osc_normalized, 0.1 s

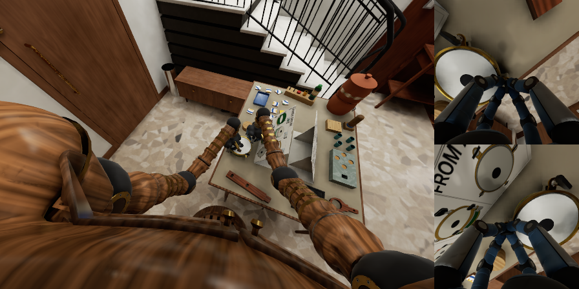R 750 -70 78, 0 1 -100, 13 99 1, 7, tips 0 -14 178, 15 -2 179, -1 13 178, -15 1 178. L 626 81 80, 0 0 -100, -100 8 0, 9, tips 0 13 179, 18 -2 180, 0 -15 179, -16 1 180. Base. Camera 102 19 1018, 48 15 -86, 29 -96 0

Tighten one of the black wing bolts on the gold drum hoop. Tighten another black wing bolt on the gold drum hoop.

[0.000, 0.000, 0.000, 0.001, 0.001, -0.287, 1.00, 0.000, 0.010, -0.005, -0.011, 0.001, -0.007, 0.000, -0.013, -0.008, 0.016, -0.004, -0.008, 0.000, 0.000, 0.000, 0.000, 0.000, -0.299, 1.00, 0.000, -0.003, -0.015, -0.039, 0.002, -0.015, 0.001, 0.012, -0.022, 0.036, -0.001, -0.023, 0.000, 0.000, 0.000]
